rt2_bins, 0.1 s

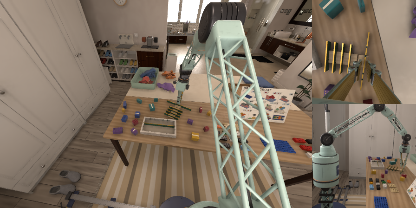R 905 94 72, -2 1 -100, 92 -40 -2, 18. Base. Camera 63 221 783, 73 10 -67, 13 -99 0

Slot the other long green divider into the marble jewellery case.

0 128 128 128 128 128 128 229 128 128 128
